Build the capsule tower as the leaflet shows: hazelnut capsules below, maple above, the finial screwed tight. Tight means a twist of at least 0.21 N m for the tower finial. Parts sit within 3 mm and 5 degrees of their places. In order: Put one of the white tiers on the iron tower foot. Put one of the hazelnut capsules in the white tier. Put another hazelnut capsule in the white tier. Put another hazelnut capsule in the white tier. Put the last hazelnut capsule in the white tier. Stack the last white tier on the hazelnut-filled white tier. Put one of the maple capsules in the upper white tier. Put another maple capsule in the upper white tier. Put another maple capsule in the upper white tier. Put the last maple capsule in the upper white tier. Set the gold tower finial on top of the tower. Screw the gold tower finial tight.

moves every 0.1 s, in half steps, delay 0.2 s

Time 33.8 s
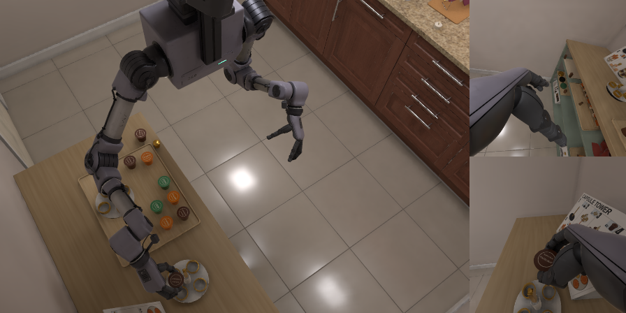C560 R461848335559580511520500402036t514521624i523572625m505572625r488542556l472540551e394821428 L552852462439569461430477568096t515512623i526395624m505394625r484394622l460398603e511844551

R500524500
R500548502
R500570502
R500584500500500502500
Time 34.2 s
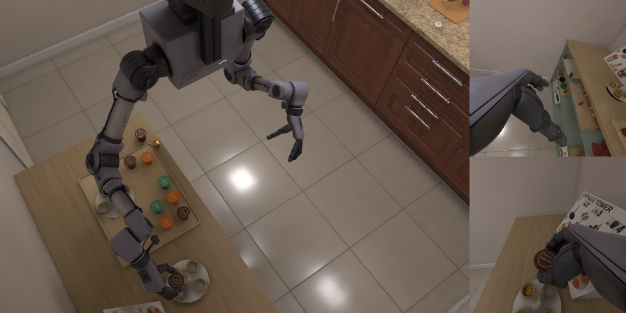C560 R461852335559580512520500402036t514521624i523572625m505572625r488542556l472540551e395822429 L552852462439569461430477568096t515512623i526395624m505394625r484394622l460398603e510844551

R500592500
R500590500
R500586500
R500572502500500502500
